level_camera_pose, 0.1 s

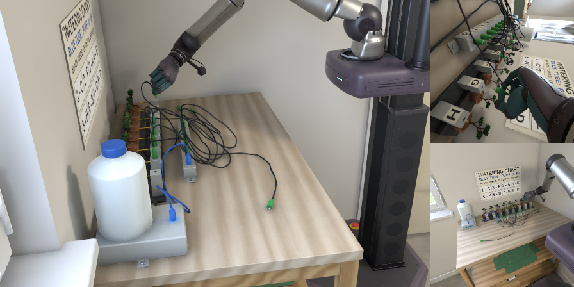R -241 511 1443, -79 59 -13, 16 0 -99, 2, tips 18 34 106, 18 57 108, 7 45 63, -10 43 55, -22 42 51. Base. Camera 1493, -2 44 90, 100 5 0
R440628611421559487516500401002t500500500i500500500m500500500r500500500l500500500 B500500500

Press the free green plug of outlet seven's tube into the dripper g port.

R439628611420559487516500401000t501506497i501493497l501499500
